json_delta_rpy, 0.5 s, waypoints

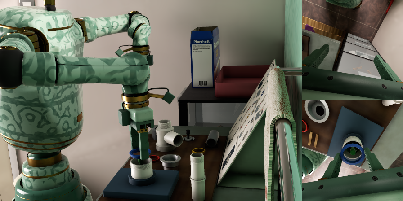R 446 -403 116, 0 0 -100, 50 -86 1, 55. L 364 191 153, 0 0 -100, 0 100 0, 110. Base. Camera 634 -1375 514, -15 95 -26, 99 14 -6

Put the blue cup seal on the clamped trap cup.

{"right": {"position": {"x": -0.7, "y": -0.2, "z": -18.8}, "rotation": {"roll": 0.0, "pitch": -0.2, "yaw": 0.0}, "grip": 0.46}, "left": {"position": {"x": -0.1, "y": -0.1, "z": 0.0}, "rotation": {"roll": 0.1, "pitch": 0.1, "yaw": 0.0}}, "base": {"forward": 0.1, "left": 0.0, "turn_left": 0.0}}
